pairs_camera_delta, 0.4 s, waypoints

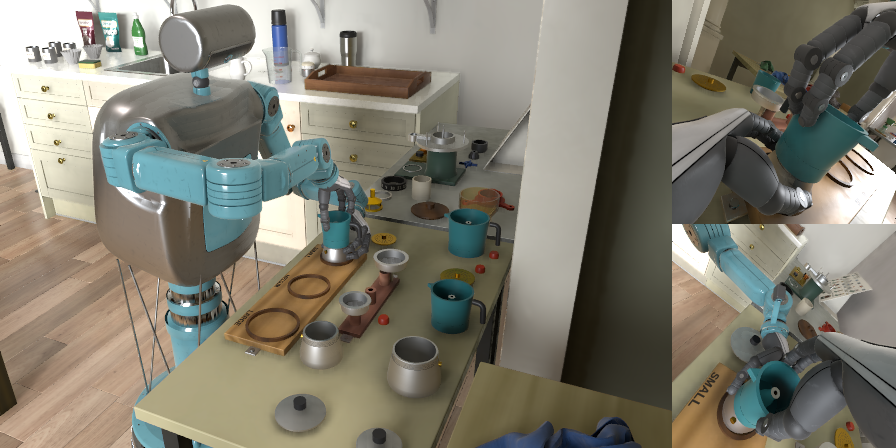R -1 -11 1442, 2 90 43, 56 -37 74, 62, tips 14 9 124, 25 86 125, 5 86 125. L 5 59 1481, -61 61 -51, -76 -27 59, 56, tips 15 -11 124, 24 -79 126, 7 -84 125. Base. Camera 740, -2 -90 -44

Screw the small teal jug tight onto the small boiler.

R: position x=+0 y=+0 z=+1 rotation rx=+1.1 ry=+38.8 rz=+19.0 grip=-15 thumb thumb_x=+5 thumb_y=+42 thumb_z=-10 index index_x=-2 index_y=-22 index_z=-3 middle middle_x=+0 middle_y=-23 middle_z=-5 | L: position x=+0 y=+0 z=+1 rotation rx=+0.0 ry=+0.0 rz=-0.2 grip=-15 thumb thumb_x=+2 thumb_y=-42 thumb_z=-12 index index_x=-2 index_y=+22 index_z=-4 middle middle_x=-2 middle_y=+22 middle_z=-5 | base forward=+0 left=+0 turn_left=+0.0
